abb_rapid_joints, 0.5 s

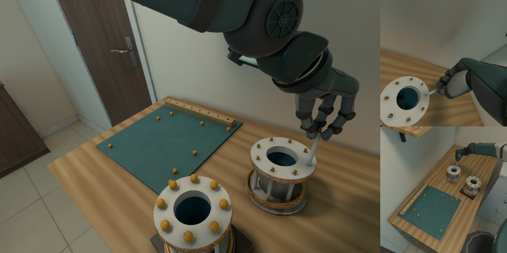R joints 23 40 79 18 1, 721 -266 203, 11 -3 -99, 91 -40 11, 0, tips 15 37 124, 21 50 125, 4 53 125. Torso joints 619. Base. Camera 403 -362 425, 44 70 -57, 79 -61 -13
MoveAbsJ [23.2,40.5,78.5,17.7,1.0], vmax, fine, tool0;
g_MoveTo 0.0;
Set_thumb [15.2,37.4,124.0];
Set_index [21.3,49.9,125.4];
Set_middle [3.6,53.5,125.1];
Set_torso [619.3];
Set_base [0.0,0.0,0.0];

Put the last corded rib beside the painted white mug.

MoveAbsJ [23.3,37.9,76.2,22.6,1.0], vmax, fine, tool0;
Set_thumb [15.3,38.6,123.6];
Set_index [20.5,48.8,124.5];
Set_middle [3.7,52.9,124.8];
Set_base [0.1,0.0,0.0];
